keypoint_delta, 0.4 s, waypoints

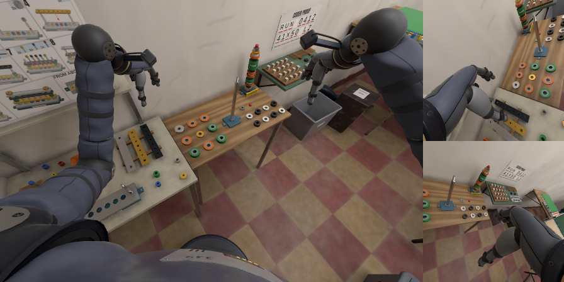R 294 333 432, 0 100 0, 18 0 98, 96, tips 15 -12 123, 21 106 124, 4 106 125, -13 107 122, -28 104 102. L -204 367 456, 0 100 0, -18 0 -98, 88, tips 15 6 124, 23 -95 126, 6 -99 125, -10 -40 66, -22 -39 60. Base. Camera 1520, 0 82 57, 100 0 0

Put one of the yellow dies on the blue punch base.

R499499499499501501499500501 L429549468508501537494501463t500479500i501519500m500519500r500500500l500500500 B500500500
